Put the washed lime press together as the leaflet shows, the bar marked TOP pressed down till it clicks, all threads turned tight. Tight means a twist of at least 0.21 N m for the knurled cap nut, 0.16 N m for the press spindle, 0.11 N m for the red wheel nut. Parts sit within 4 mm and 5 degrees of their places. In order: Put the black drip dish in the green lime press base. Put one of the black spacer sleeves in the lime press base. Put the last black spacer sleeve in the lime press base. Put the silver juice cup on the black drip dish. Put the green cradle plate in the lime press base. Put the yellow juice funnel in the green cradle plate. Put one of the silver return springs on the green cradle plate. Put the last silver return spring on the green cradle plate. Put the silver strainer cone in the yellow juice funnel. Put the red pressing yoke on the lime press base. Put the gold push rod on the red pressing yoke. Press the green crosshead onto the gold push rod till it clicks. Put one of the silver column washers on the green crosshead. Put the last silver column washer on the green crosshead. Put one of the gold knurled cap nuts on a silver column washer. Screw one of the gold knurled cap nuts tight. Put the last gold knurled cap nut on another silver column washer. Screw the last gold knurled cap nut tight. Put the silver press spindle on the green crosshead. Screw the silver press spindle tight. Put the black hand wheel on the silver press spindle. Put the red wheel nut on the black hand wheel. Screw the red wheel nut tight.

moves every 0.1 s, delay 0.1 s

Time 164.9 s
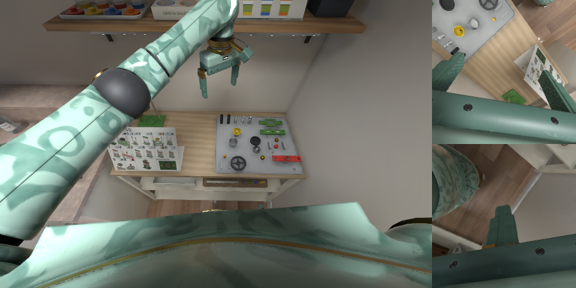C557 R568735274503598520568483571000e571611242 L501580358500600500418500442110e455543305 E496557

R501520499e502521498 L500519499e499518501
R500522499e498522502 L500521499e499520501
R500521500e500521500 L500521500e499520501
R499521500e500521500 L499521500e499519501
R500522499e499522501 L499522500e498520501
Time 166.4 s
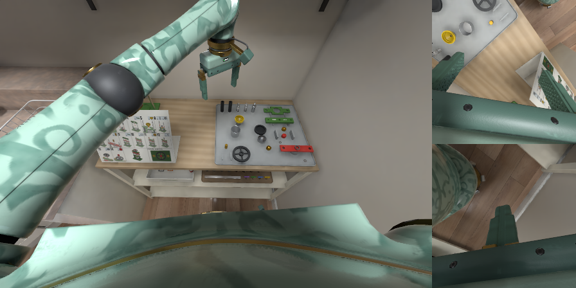C557 R569735273503598520568483571000e571611241 L501580357500600500418500442110e452541306 E496557

R500522499e499522500 L500522500e498521502
R499521500e501522498 L500521499e498520502
R500521500e501522499 L500521499e498520502
R501521499e501521499 L500521500e498521502
R500522500e499522502 L500523500e498521503
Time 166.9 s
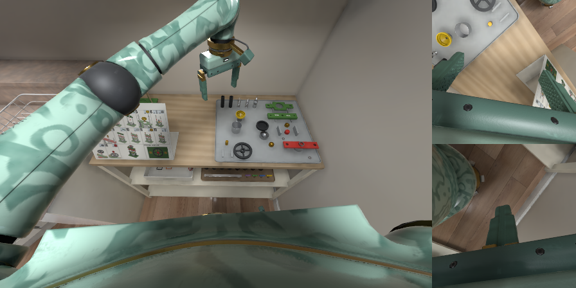C557 R569735272503598520568483571000e571611239 L501580355500600500418500442110e451541306 E496557

R500521499e501522499 L500521500e497520503
R499521500e501522499 L500521499e497520503
R501521499e501522499 L500521499e497520503
R500521500e500522501 L499522500e497520503
R500521500e500521500 L499521500e497519504
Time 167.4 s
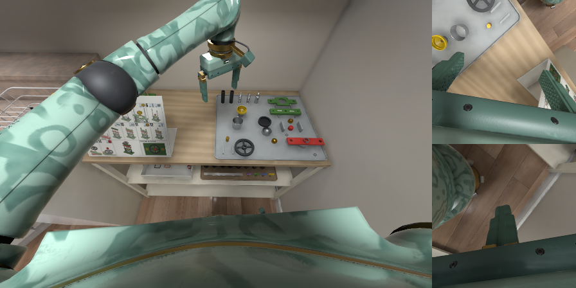C557 R569735270503598520568483571000e571611238 L501580354500600500418500442110e450540306 E496557

R500520500e501521499 L500520500e497519504
R500520499e502521497 L500519499e497518504
R500521499e500522500 L500521499e496519504
R500521500e500521501 L500522499e496519504
R500520501e501521499 L499520500e497517505
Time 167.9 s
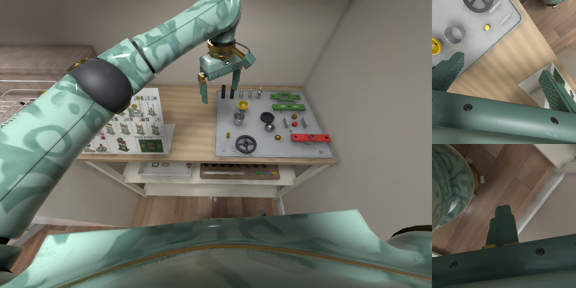C557 R569735267503598520568483571000e572611235 L501580352500600500418500442110e448539305 E496557

R500520500e502521498 L499520500e496517505
R500521500e501521499 L500520499e496517505
R500520500e502521498 L500520499e496516505
R499517500e505520494 L500517500e496514505
R500514500e506518491 L499514500e496511505
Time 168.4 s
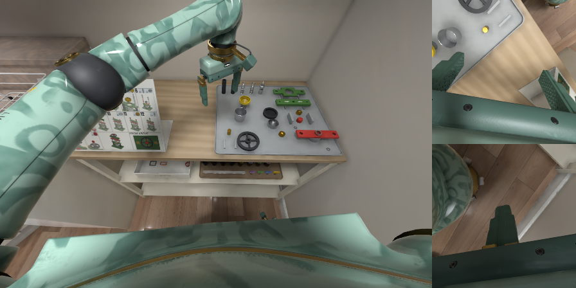C557 R569734264503598520568483571000e573611232 L501579349500600500418500442110e445537305 E496557

R500510500e503513494 L500509499e497506504
R500507501e501508499 L500506499e498502502
Re499504501 L500503499e499498501
hold
hold
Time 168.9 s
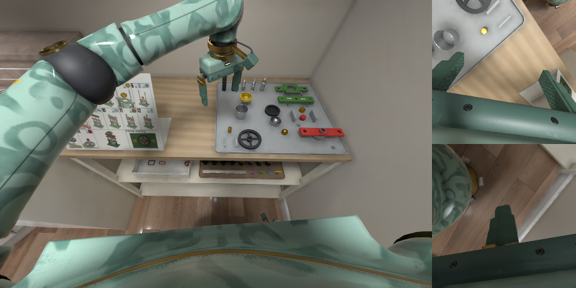C557 R570733263503598520568483571000e575611228 L502577347500600500418500442110e444534305 E496557

hold
hold
E510492
E535472
E565449
E586432
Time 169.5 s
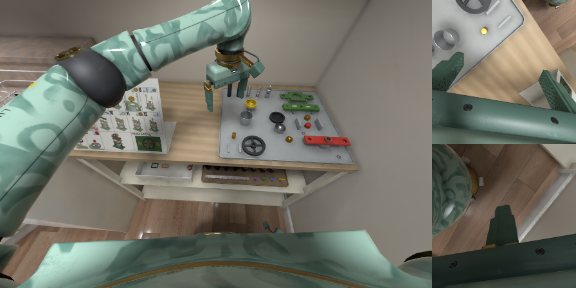C554 R571734257505598520573483566000e574612222 L510579345500600500415500448110e449535308 E500554

E585433
E562451
hold
hold
hold
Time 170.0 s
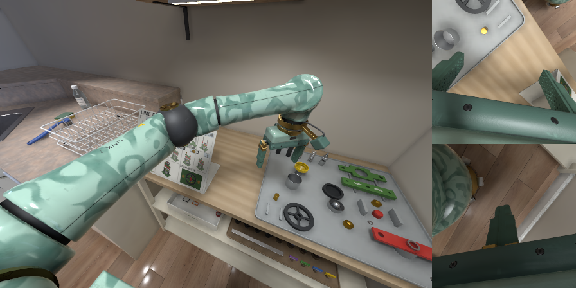C538 R576740228511598517591483538000e566618193 L548584332500600500402500480110e478541317 E519538

hold
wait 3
B501500496
B503500486
B506499474
B509499463
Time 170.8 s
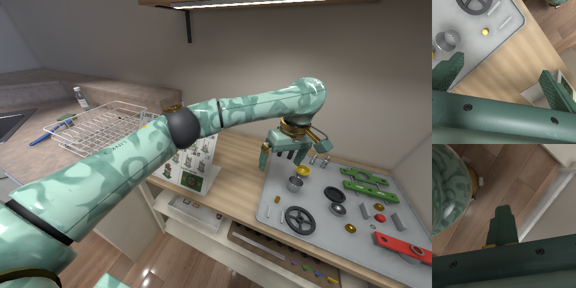C538 R576740227511598517591483537000e566618193 L549584331500600500402500481110e479541317 E520538

B512499453
B514499443
B516498434
B517498427
B518498422
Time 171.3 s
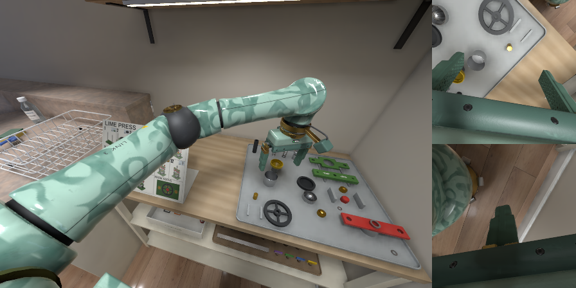C538 R576740227511598517591483537000e566618193 L549584331500600500402500481110e479541317 E520538

B519497420
B520497419
B520498419
B519498421
B518498426
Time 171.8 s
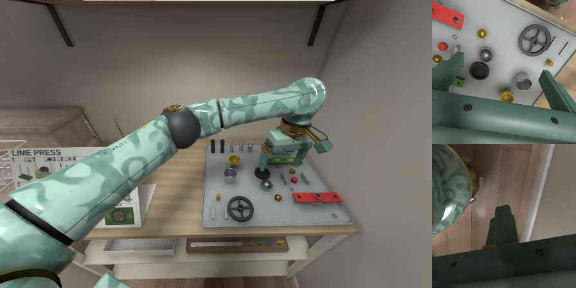C538 R576740227511598517591483537000e566618193 L549584331500600500402500481110e478541317 E520538

B517498432
B515498439
L499499500500500500500 B512498448
L499499499 B510499458
B507499470
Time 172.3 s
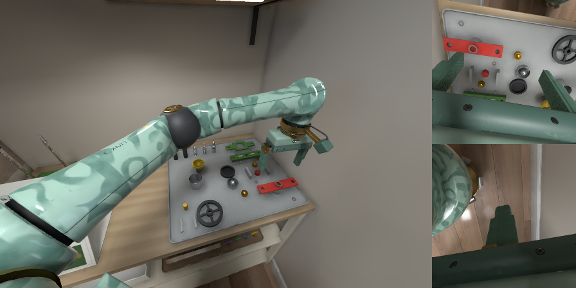C538 R576740227511598517591483537000e566618192 L548584331500600500402500481110e478541317 E520538

B504500482
hold
hold
hold
hold
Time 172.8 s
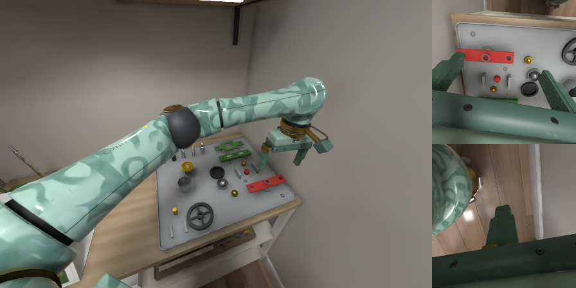C538 R576740227511598517591483537000e566618193 L549584331500600500402500481110e479541317 E520538

L491502507500495500500
L481505516500490500480
L472514523500487500500
L468523527500488500500
L466529528500489500500
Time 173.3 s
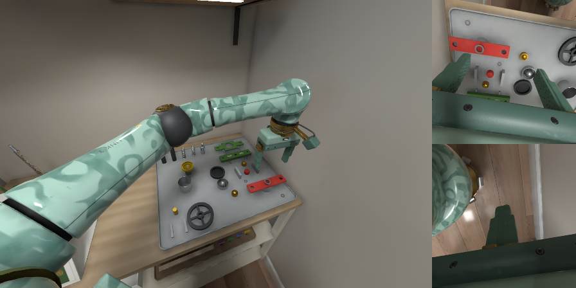C538 R576740227511598517591483537000e566618193 L542587337500600500405500470090e472542320 E520538

L466529528500489500500
L466529528500489500500
L467529528500489500500
L467529528500489500500
L467529529500489500500
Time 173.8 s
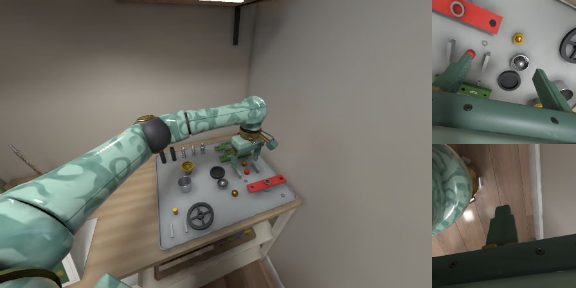C538 R576740227511598517591483537000e566618193 L524602352500600500413500451090e457551324 E520538

L467529529500489500500
L468529528500489500500
L468529528501488500500
L470530526501488500500
L477527521500488500500
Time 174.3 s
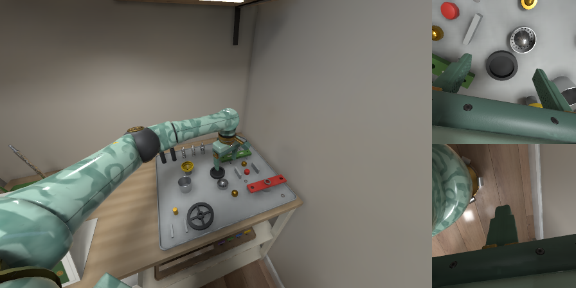C538 R576740227511598517591483537000e566618193 L507618367500600499425500434090e449559324 E520538

L485523514500489500500
L493514506501493501500
hold
L500499500501499500500
L500499500
